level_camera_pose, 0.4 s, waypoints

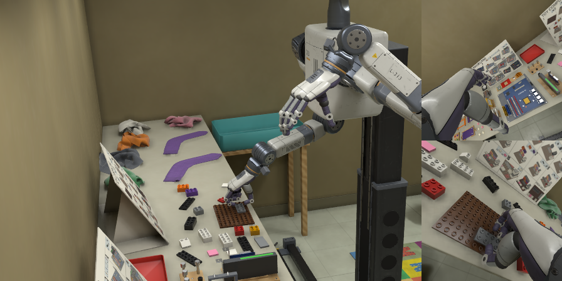R 46 925 1822, 0 100 0, -99 0 -13, 19, tips 17 23 107, 17 70 108, 6 44 74, -10 41 65, -21 39 59. L 203 411 1206, 0 100 0, 99 0 17, 96, tips 15 12 123, 21 -106 124, 4 -106 125, -13 -107 122, -28 -104 102. Base. Camera 948, -2 34 94, 100 7 0
R511731706500600500401500487019t500500500i500500500m500500500r500500500l500500500 L551603552500600500599500517096t500500500i500500500m500500500r500500500l500500500 B500500500

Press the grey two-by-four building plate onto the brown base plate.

R511732706500600500401500487006t500508497i501487496m500500498r500500499l500500499 L551603551
